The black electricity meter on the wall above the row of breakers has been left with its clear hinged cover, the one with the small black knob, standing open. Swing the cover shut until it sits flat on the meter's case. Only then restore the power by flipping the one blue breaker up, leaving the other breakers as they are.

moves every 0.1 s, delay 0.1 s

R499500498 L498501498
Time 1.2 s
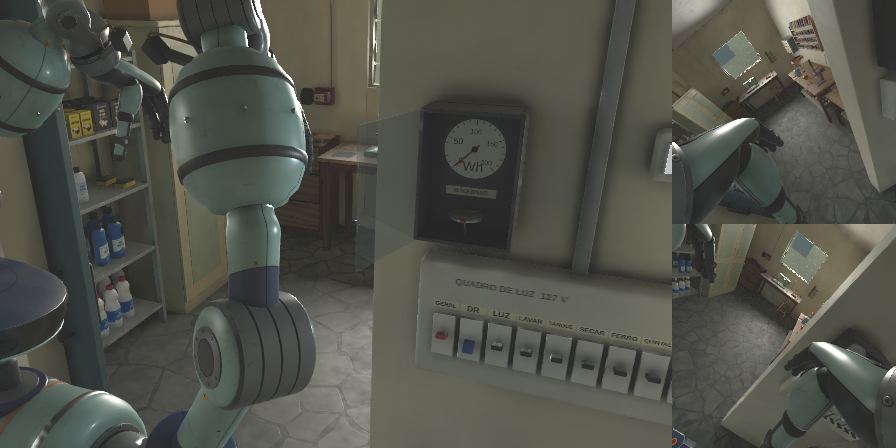C521 R477550421500600499536501593096t515488623i521606624m504606625r487607622e479573357 L427551465500600500463500407096t515512623i521394624m504394625r487393622e363564435

Rt507504501i500503499m500501500
Rt537527501i501509496m500509499r500504499
Rt558557487i503525486m500522495r499513495
Rt551582467i505530479m500539482r497528485
Rt511588453i505530475m500535479r496531480
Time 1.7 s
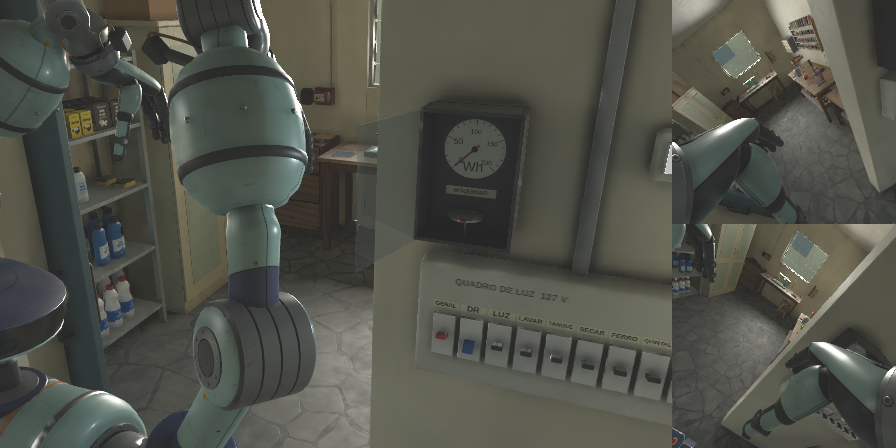C521 R477550421500600499536501593082t564525619i523621617m504622623r487615619e479573357 L427551465500600500463500407096t515512623i521394624m504394625r487393622e363564435

Rt486562464i503516485m501522484r496522484
Ri501505495m501507493r498509492
Rt487510496i501502498m500499501
Rt494498505i501492508m500473518r500488509
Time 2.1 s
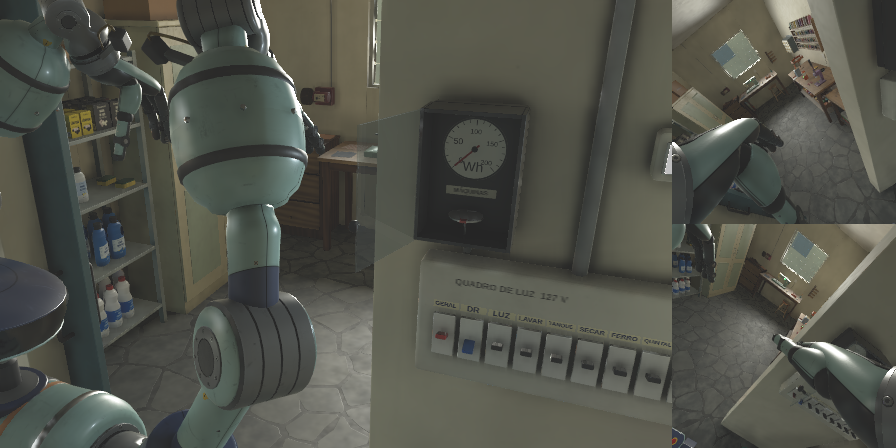C521 R477550421500600499536501593030t561600576i527640601m505650604r483642601e479573357 L427551465500600499463500407096t515512623i521394624m504394625r487393622e363564435

Rt491490513i502481515m500417515r503439520
Rt484483516i502479516m501395474r506402492
Rt476482512i502483511m501422445r507413450
Rt482487508i501489506r503457439
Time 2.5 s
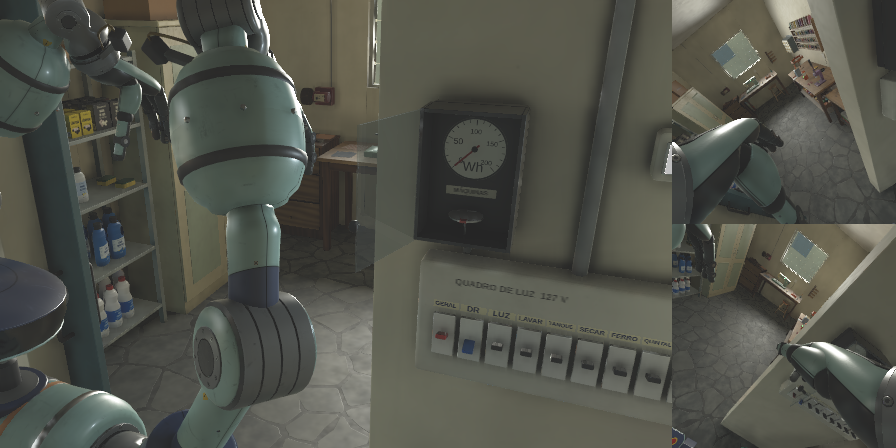C521 R477550421500600499536501593000t547588592i529622616m505551604r488560611e479573357 L427551465500600499463500407096t515512623i521394624m504394625r487393622e363564435

Rt491494501i500491504
Rt498497501m500500493
Rt499498499i499496501m500501494
R504503499501501497500
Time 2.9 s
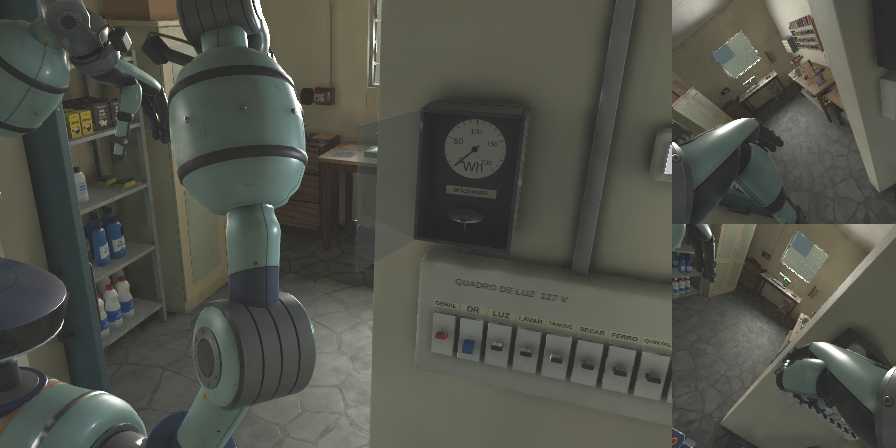C521 R477550421500600499536501593000t533580595i529611621m505540567r490538559e479573357 L427551465500600500463500407096t515512623i521394624m504394625r487393622e363564435

R511509499502502493500
R517514500504504488500
R521517502505505484500
R520517504506505483500
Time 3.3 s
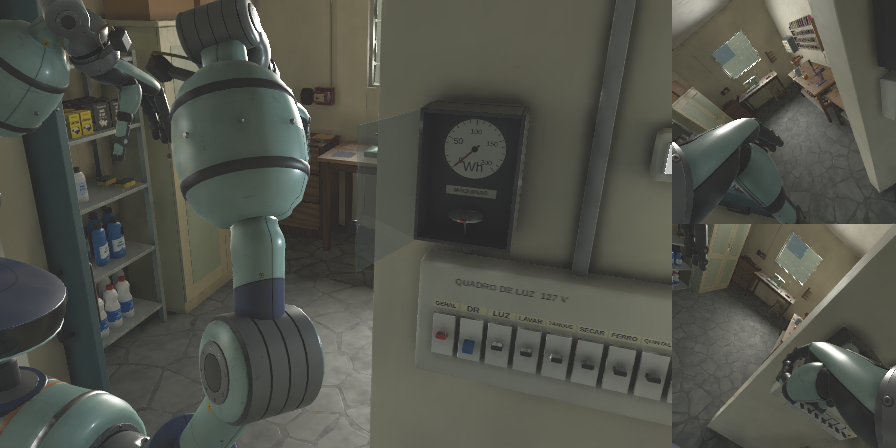C521 R482555422512599503540493591000t532578595i528610621m505541564r490538559e482577352 L427551465500600499463500407096t515512623i521394624m504394625r487393622e363564435

R518516507506505482500
R514513509505506482500
R512512511505506482500
R510510512505506482500
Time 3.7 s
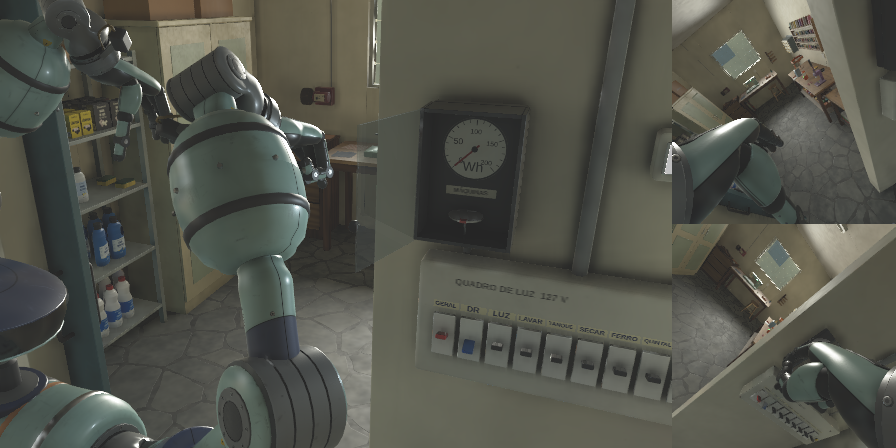C521 R492562427540591509544472586000t532578595i528610621m505541564r490538559e486583346 L427551465500600500463500407096t515512623i521394624m504394625r487393622e363564435

R508508511505505482500
R507506508505506482500
R507505504505505483500
R509504497505504485500
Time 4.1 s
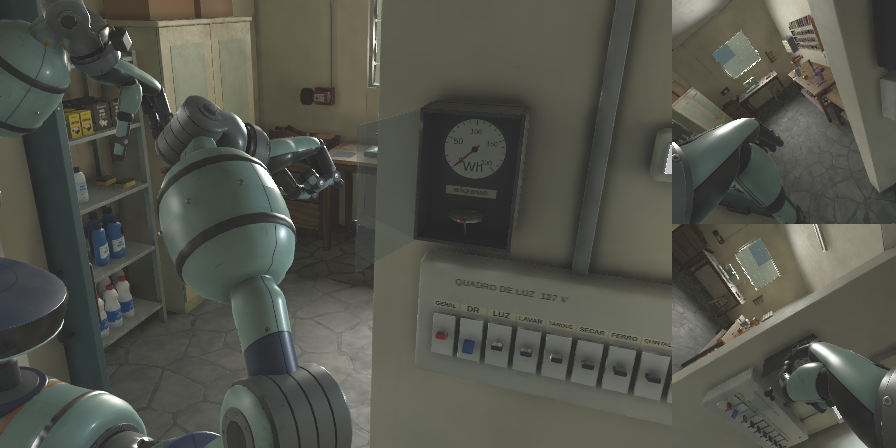C521 R496564431561579510542457580000t532578595i528610621m505541564r490538559e487585344 L427551465500600499463500407096t515512623i521394624m504394625r487393622e363564435

R514504487506502488500
R518503481507500493500
R522503479507498497500
R524503480507497499500
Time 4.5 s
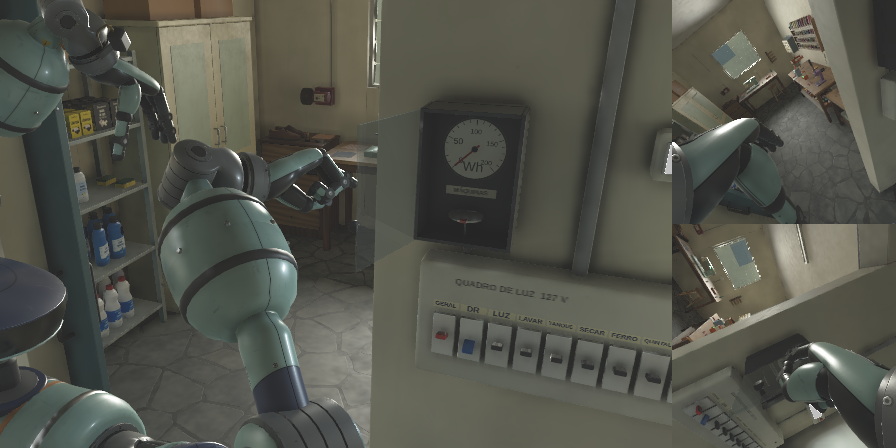C521 R503565427572568516537444575000t532578595i528610621m505541564r490538559e493595339 L427551465500600499463500407096t515512623i521394624m504394625r487393622e363564435

R525503482507496500500
R525503486507496500500
R526503488507497499500
R527503490507497499500
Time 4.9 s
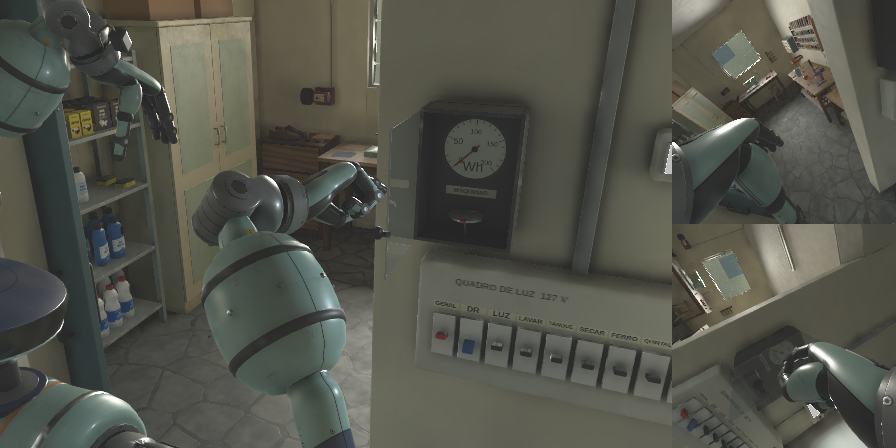C521 R514567421570566527532437570000t532578595i528610621m505541564r490538559e504610339 L427551465500600500463500407096t515512623i521394624m504394625r487393622e363564435

R528502492507497499500
R529502495507496500500
R530503498507496500500
R530503501507497499500
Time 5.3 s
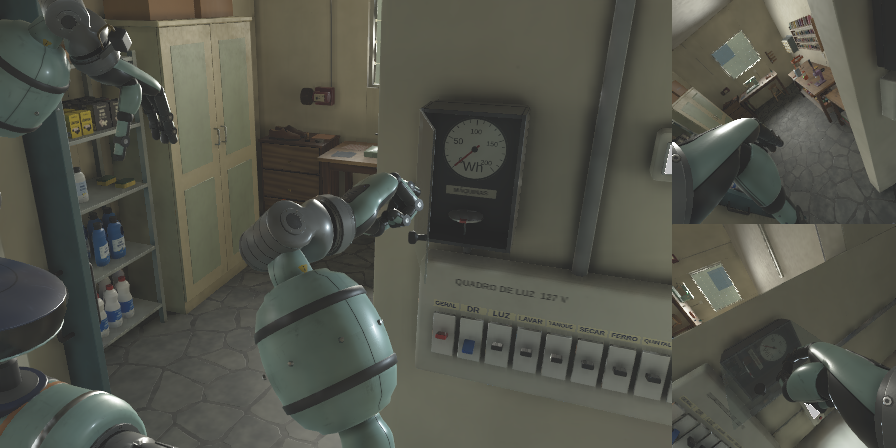C521 R526568419569562537528430565000t532578595i528610621m505541564r490538559e514623345 L427551465500600500463500407096t515512623i521394624m504394625r487393622e363564435

R528502504507497499500
R527502507507497499500
R527503509507496499500
R527503511507496499500
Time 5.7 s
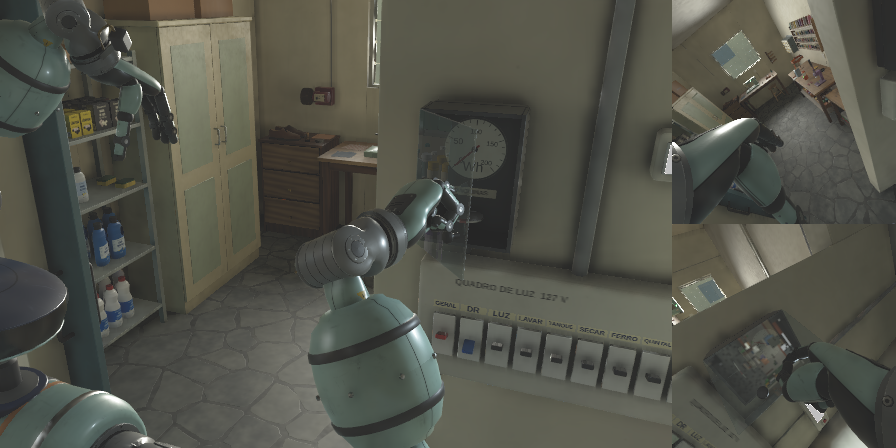C521 R540569423567557548524422558000t532578595i528610621m505541564r490538559e520634353 L427551465500600500463500407096t515512623i521394624m504394625r487393622e363564435

R526503513507496499500
R524503516507497499500
R522503518507497499500
R519502518507497499500
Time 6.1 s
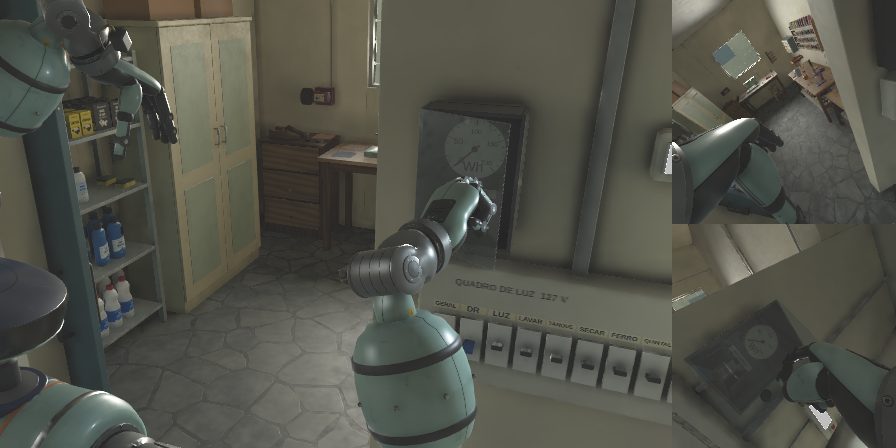C521 R549571430565552555521418553000t532578595i528610621m505541564r490538559e524642361 L428551465500600500463500407096t515512623i521394624m504394625r487393622e363564435

R515502517506497499500
R511502514505497499500
R508502512505497500500
R506501510504498500500
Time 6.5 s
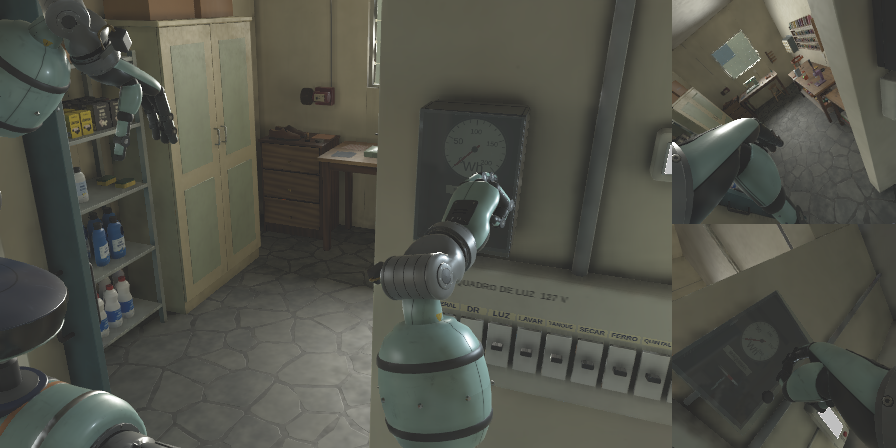C521 R556571438563547562518414547000t532578595i528610621m505541564r490538559e525646364 L427551465500600500463500407096t515512623i521394624m504394625r487393622e363564435

R505501509503499500500
R504503507502499500500e499496496
R504504506 Le508504510
Ri501505499
